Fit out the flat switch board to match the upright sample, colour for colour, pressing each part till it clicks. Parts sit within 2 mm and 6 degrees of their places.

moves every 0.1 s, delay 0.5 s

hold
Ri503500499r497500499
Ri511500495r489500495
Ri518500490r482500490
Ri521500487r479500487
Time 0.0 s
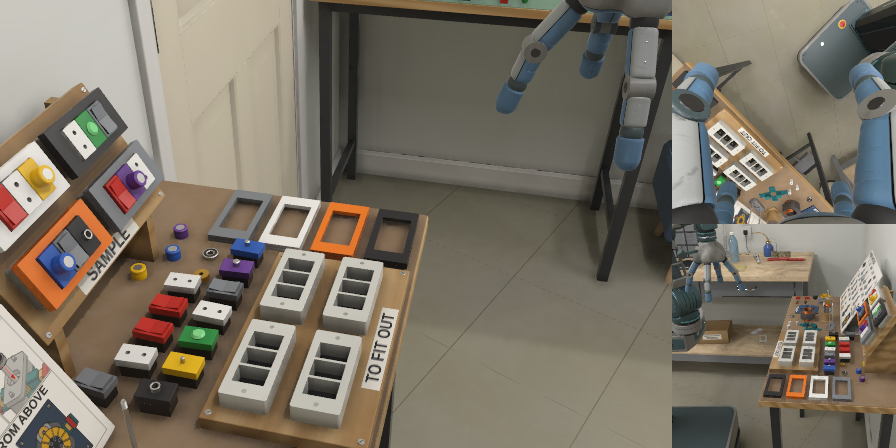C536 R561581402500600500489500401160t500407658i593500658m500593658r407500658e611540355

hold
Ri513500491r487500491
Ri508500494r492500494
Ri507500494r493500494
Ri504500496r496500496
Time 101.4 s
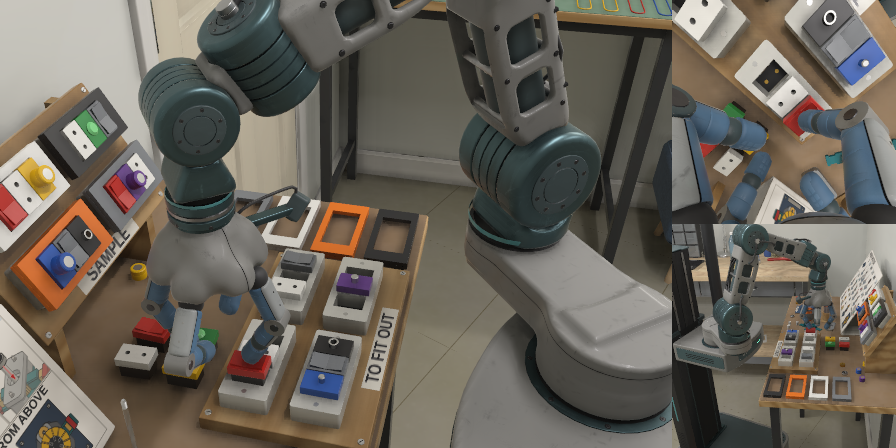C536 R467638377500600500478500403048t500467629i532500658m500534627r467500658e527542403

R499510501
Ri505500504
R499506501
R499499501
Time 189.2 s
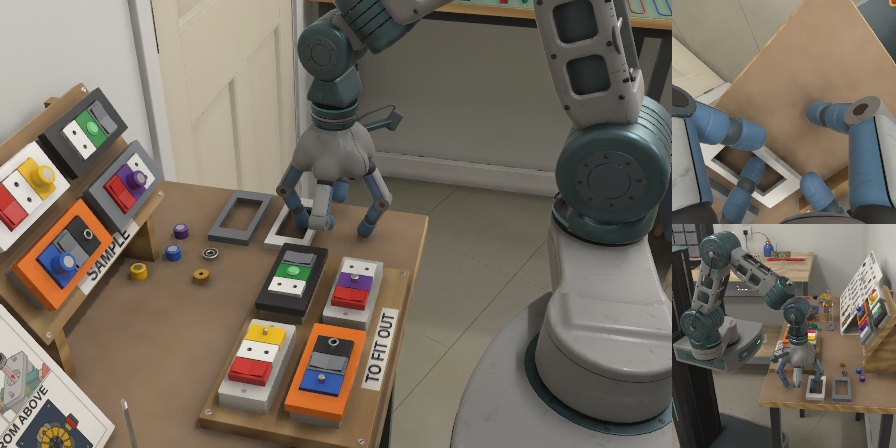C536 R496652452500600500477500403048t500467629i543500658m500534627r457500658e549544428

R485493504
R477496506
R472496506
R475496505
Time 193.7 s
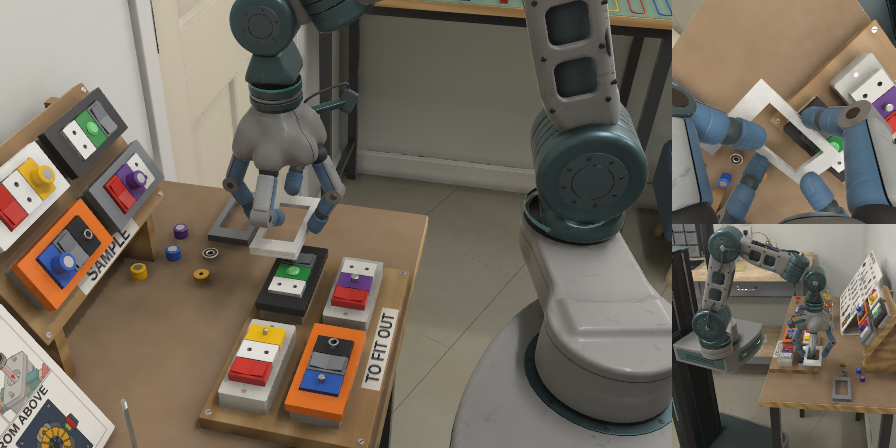C536 R481635429503600501477502403048t500467629i537500659m500534627r463500659e545542420

R494500450
R495501457500500499500
R497501469
R498502481
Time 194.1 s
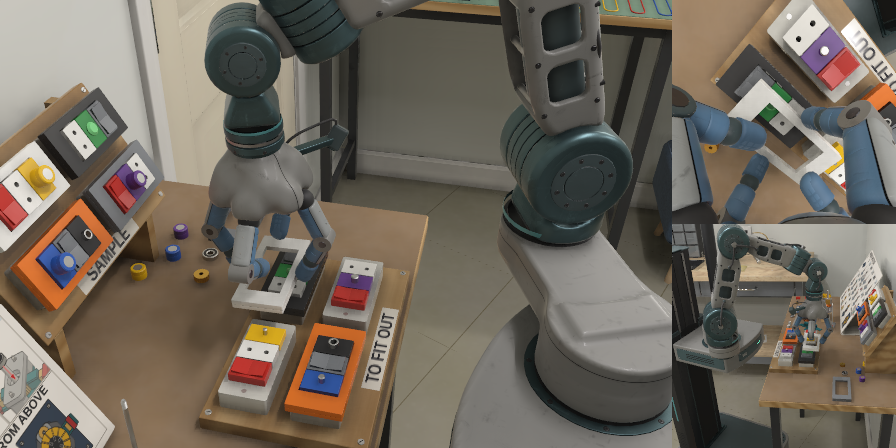C536 R478635405506600503477504403048t500467629i537500659m500534627r463500659e541541414

R499502492
hold
hold
R500500500
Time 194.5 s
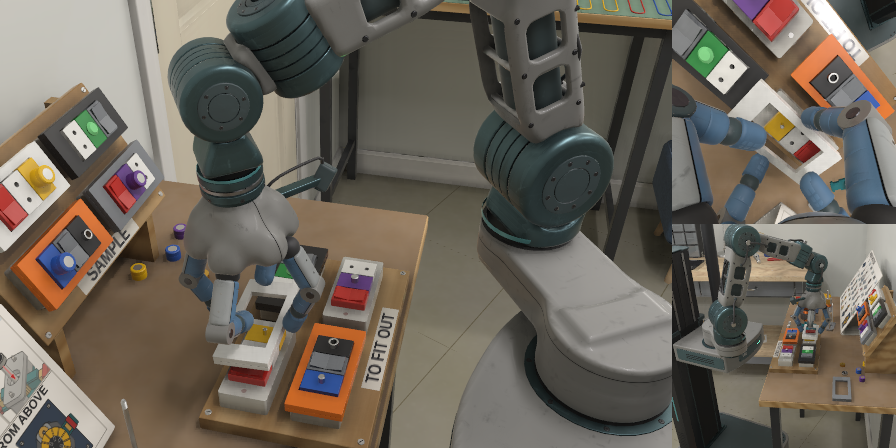C536 R476636385507600503477505403048t500467629i537500659m500534627r463500659e533542408

hold
R500503500e500505499
R500510500
R501512500
R500509500
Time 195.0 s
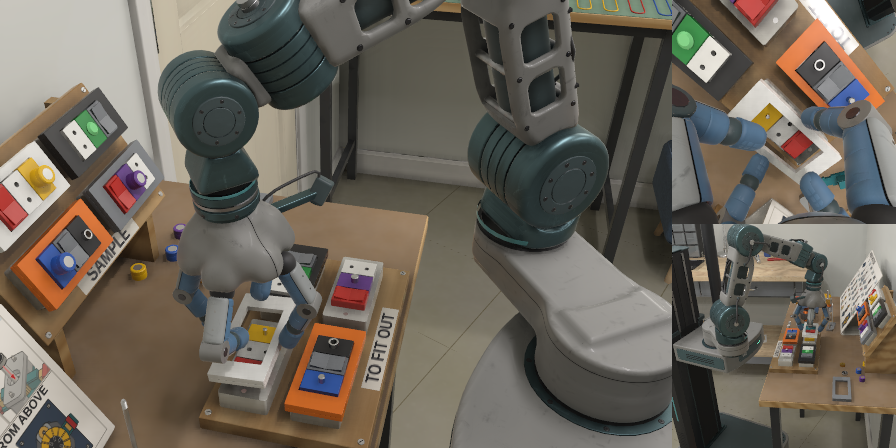C536 R476636382508600503477505403048t500467629i537500659m500534627r463500659e531542406

R500505500
R502501501
R502501501499500501500
R502502501499500504500
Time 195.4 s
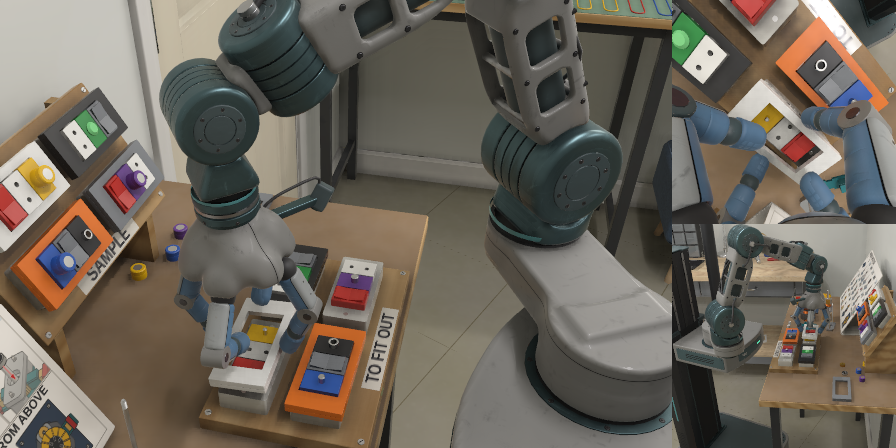C536 R476639382508600503477505403048t500467629i537500659m500534627r463500659e531543405

R502503501499500505500
R501503501
R500503500
hold
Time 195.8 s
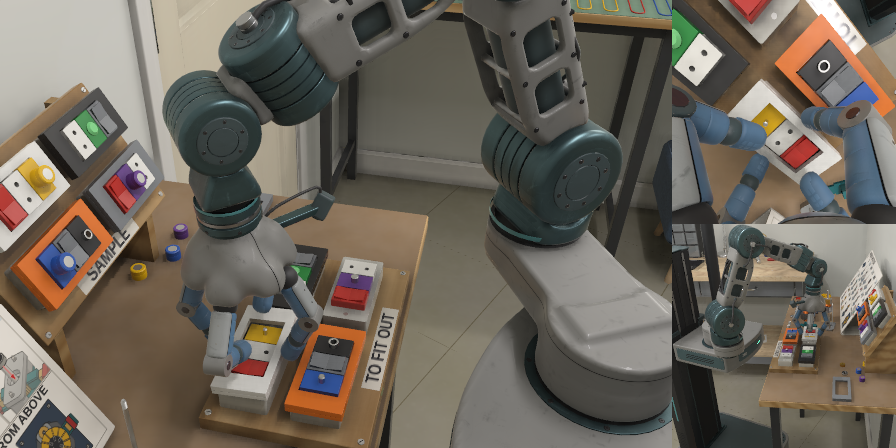C536 R476641382507600503477504403048t500467629i537500659m500534627r463500659e530544405

hold
hold
Ri504500500r491500501
Ri506500500
